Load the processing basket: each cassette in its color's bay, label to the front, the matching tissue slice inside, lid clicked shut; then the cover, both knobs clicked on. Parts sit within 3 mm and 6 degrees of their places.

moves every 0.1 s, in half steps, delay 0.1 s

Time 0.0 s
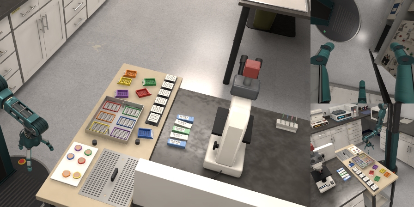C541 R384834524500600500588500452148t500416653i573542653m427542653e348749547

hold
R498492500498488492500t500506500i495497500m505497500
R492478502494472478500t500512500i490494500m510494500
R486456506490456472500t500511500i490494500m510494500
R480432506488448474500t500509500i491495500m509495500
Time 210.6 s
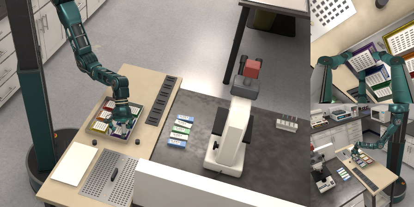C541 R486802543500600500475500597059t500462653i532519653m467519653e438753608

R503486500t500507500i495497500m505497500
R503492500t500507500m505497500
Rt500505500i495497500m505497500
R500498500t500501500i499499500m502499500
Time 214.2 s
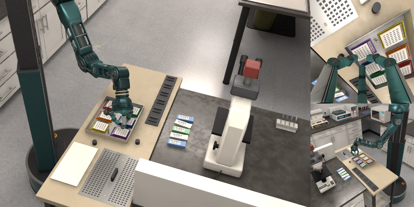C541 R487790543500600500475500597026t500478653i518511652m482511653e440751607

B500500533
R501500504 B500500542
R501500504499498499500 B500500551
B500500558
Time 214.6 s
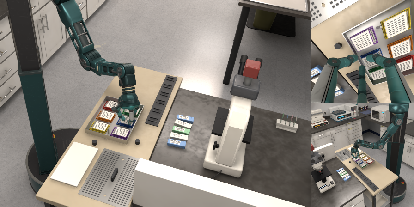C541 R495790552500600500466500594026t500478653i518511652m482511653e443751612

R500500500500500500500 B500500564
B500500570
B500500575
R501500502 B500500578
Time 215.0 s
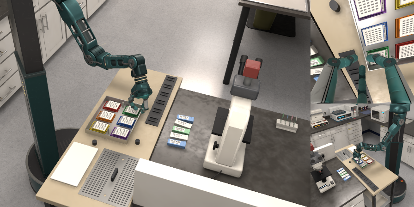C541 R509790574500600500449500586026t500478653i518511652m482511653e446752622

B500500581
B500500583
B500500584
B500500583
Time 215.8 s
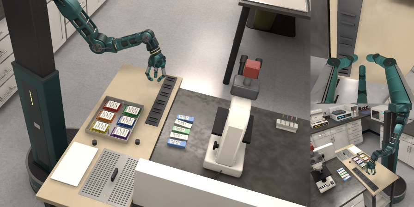C541 R525790637500600500415500553026t500478653i518511652m482511653e447752651

B500500562
B500500556
B500500548
R500500498 B500500539
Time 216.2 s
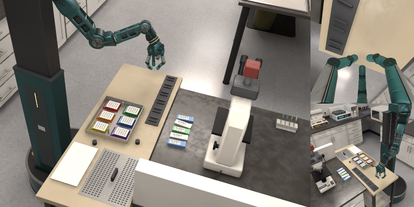C541 R523790663500600500407500536026t500478653i518511652m482511653e443752662

B500500530
B500500521
R500500498 B500500511
B497500503
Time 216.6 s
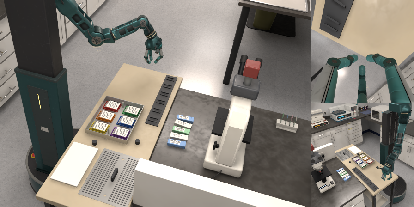C541 R520790676500600500404500527026t500478653i518511652m482511653e441752667

R500500498 B487500500
B473500500
B459500500
B449500500
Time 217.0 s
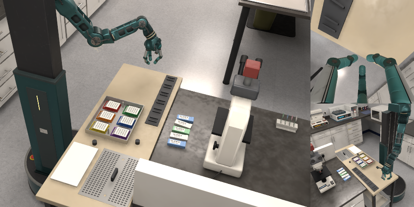C541 R519790673500600499404500526026t500478653i518511652m482511653e439752662

B441500500
B438500500
B438500500
B442500501
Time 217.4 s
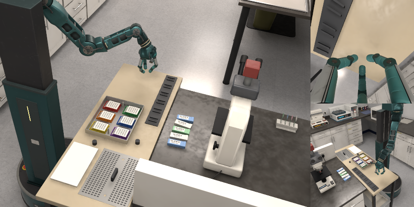C541 R511790648500600500404500526026t500478653i518511652m482511653e433752640

R500500502 B449500501
B459500501
B472500500
B487500500
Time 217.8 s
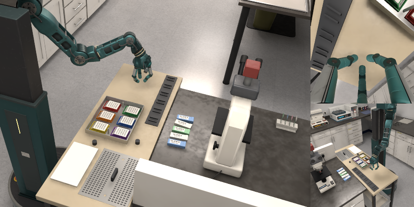C541 R505789627501600501403500526026t500478653i518511652m482511653e426752619

B497500496
B501500489
B501500479
B501500469
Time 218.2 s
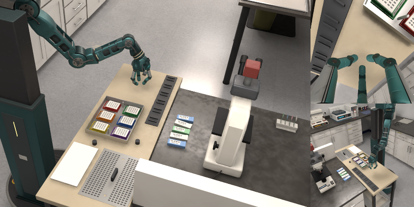C541 R505790623500600500404500527026t500478653i519511652m482511653e426752615

R499498492 B500500459
B500500451
B500500445
B500500438
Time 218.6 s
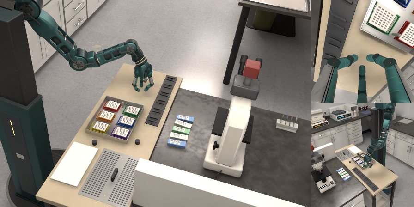C541 R508790608500600500407500538026t500478653i519511652m482511653e429752609

R500500500500502500500 B500500432
B500500426
B500500422
R500500498 B500500419
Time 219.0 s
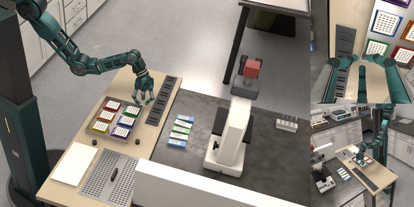C541 R510790581500600500417500556026t500478653i519511652m482511653e432752597

B500500417
B500500416
B500500417
B500500418
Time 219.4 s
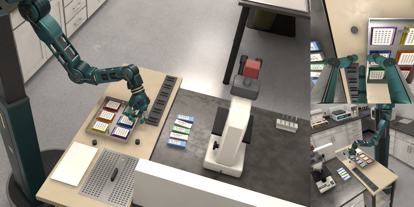C541 R504790548500600500433500574026t500478653i519511652m482511653e433752583

B500500420
B500500424
B500500428
B500500435
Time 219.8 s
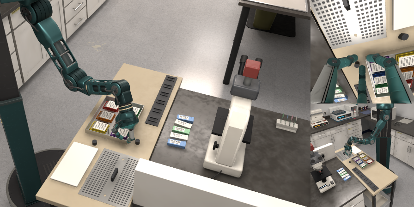C541 R492790518500600500452500588026t500478653i519511652m482511653e431751568

B500500442
B500500449
R501500501 B500500456
B500500465
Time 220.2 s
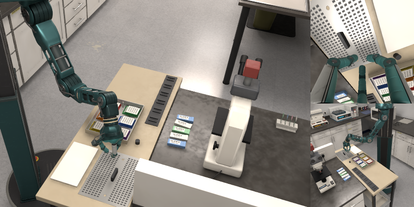C541 R478790498500600500469500595026t500478653i519511652m482511653e427752558

B500500475
B500500484
R502500504500498500500
hold
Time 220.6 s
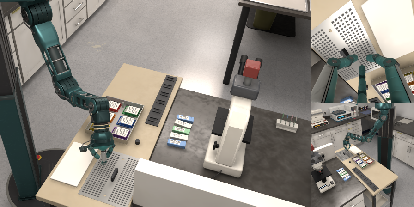C541 R470790489500600500477500597026t500478653i519511652m482511653e424751554

hold
R500498500
hold
hold
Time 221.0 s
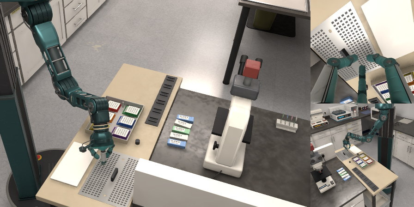C541 R470790490500600500476500597026t500478653i519511652m482511653e424752554

hold
R505500497t500497500i503501500m497502500
R515500492
R531502482
R548502473500502500500
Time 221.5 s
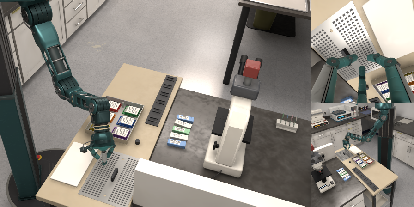C541 R472790489500600500476500597030t500476653i520512652m480512653e425751553

R556512467
R555520468500502500500
R538520478
R522512487
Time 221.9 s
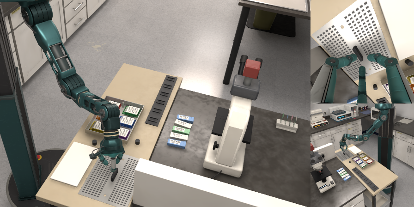C541 R482792483500600501477499597032t500476653i521512653m479512653e433742547

R507506495
hold
hold
hold
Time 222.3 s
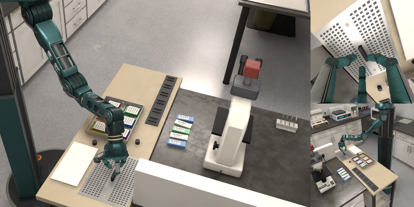C541 R485794481500600500477500597032t500476653i521512653m479512653e435739546

hold
R500502500
R500504500500502500500
R500518500
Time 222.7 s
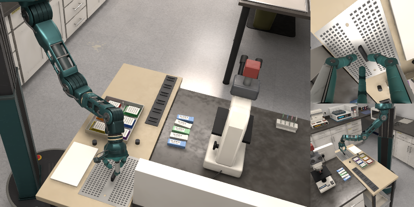C541 R485794481500600500477500597032t500476653i521512653m479512653e435740546

R503532500
R502544501499500502500
R502546501t500504500i497499500m503498500
R500534500t500506500i496497500m505497500
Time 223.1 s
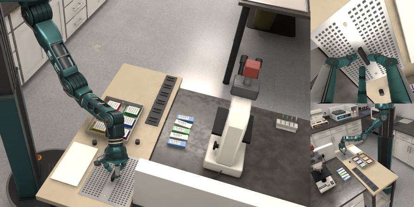C541 R485800481500600500478500598032t500476653i521512653m479512653e436739546

R500518500t500506500m505497500
Rt500506500i495497500m505497500
R500502500t500506500i495497500m505497500
Rt500506500i499500500m505497500
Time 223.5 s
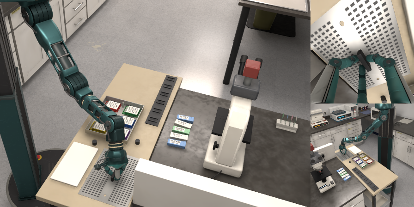C541 R485805481499600500478500598021t500483653i517510653m484509653e436739545

Rt500506499m506497499
Rt500507499m506497499
Rt500507499m501499499
hold
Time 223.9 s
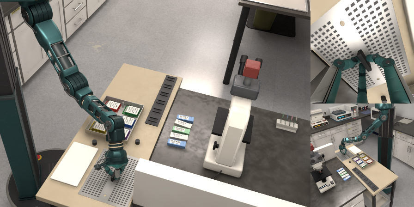C541 R486805481500600500478500598013t500489653i518510653m489506653e436739545

Rt500505497i492496497m506496497
Rt500514491i480489489m518489489
Rt500522485i470483479m527484479
Rt500524484i467481476m528484477
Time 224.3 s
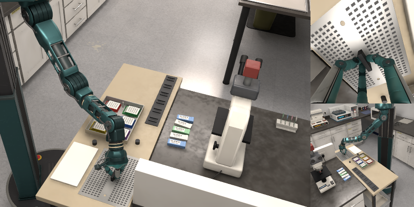C541 R486805481500600500478500598007t500492652i517510653m493504651e436739545

Rt500518489i474485483m521488484
Rt500515491i476486486m519489487
hold
R497492503i476486485
R498480506
R498460520t500517490i474485484m520488485
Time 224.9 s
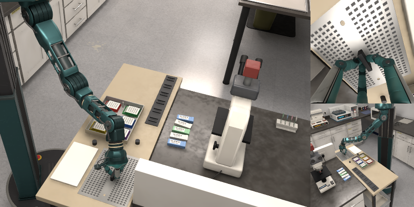C541 R485805482499600500478500598005t500493651i517510653m494503651e436739545

R500436543498500499500t500519488i472484481m523487482
R496434571t500521486i469482478m525485479
R495450591t500522485i468481476m526485477
R493474603
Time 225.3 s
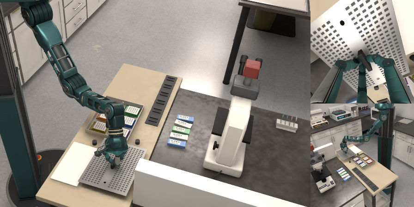C541 R485794492500600499478501598005t500494651i517510653m494503651e433746552

R494490604
R493496603
R493498605502498501500
R493496605
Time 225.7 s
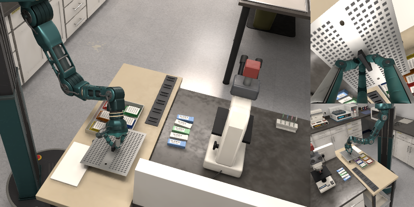C541 R483792514500600499478501598005t500494651i517510653m494503650e428755565

R493496605
R493496605
R493498605
R493498605
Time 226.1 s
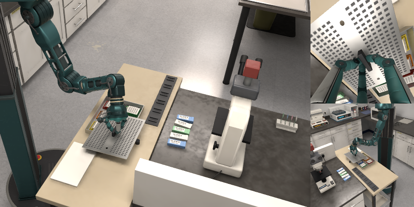C541 R482792536500600499477501597005t500494651i517510653m494503650e422760577

R494498604500498500500
R494496601
R493496593
R495496575
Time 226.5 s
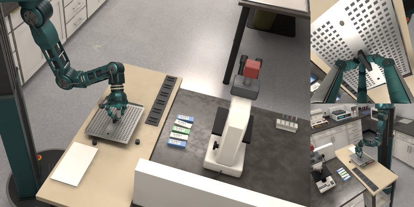C541 R480792557500600498476502597005t500494651i517510653m494503650e417763585

R498498548
R499498523
hold
R499496502503500500500
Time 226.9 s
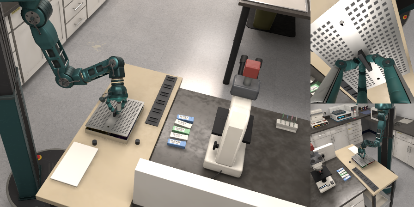C541 R480793566500600499477501597005t500494651i517510653m494503650e416763589

hold
hold
R500496500
hold
hold
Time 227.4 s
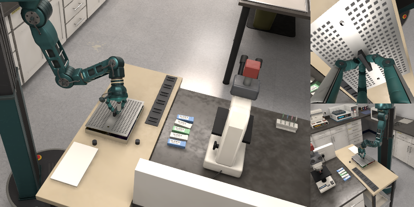C541 R480793566500600500477500597005t500494651i517510653m494503650e416763589

hold
R500498500
R500502500
R500506500
R500504500
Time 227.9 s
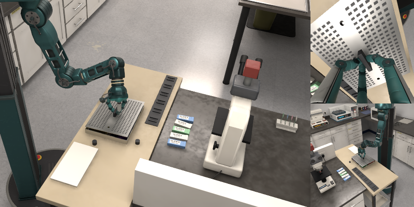C541 R480793566500600500477500597005t500494651i517510653m494503650e416763589

R500502500500498500500
R500504500
R498508499
R498510499
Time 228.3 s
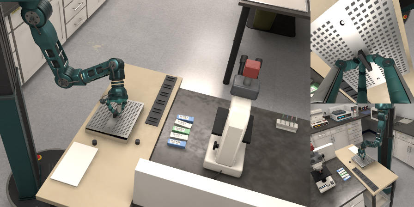C541 R480795566500600500476500597005t500494651i517510653m495503650e415763589

R500510500
R500506500
R500502500
R500500500
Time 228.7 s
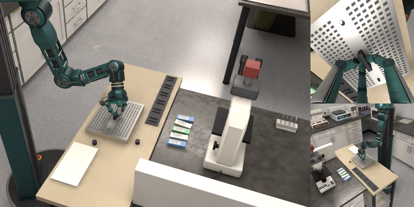C541 R480798566500600500476500597005t500494651i517510653m495503650e414764589

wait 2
R499500502t500512493i482490490m514492490
R499498502t500499500i499500500m501500500
Ri501500500m499500500
Rt500499500i501500500m499501500
